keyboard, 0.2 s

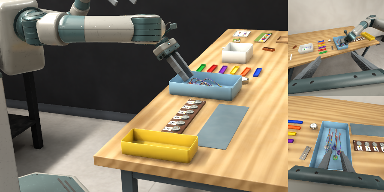R 146 630 1863, 57 76 -30, -47 1 -88, 38. L -109 371 2210, 64 54 -56, -60 -11 -79, 128. Camera 1492, -2 35 93, 100 5 0

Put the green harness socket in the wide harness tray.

R> a10 r42 w4 z40
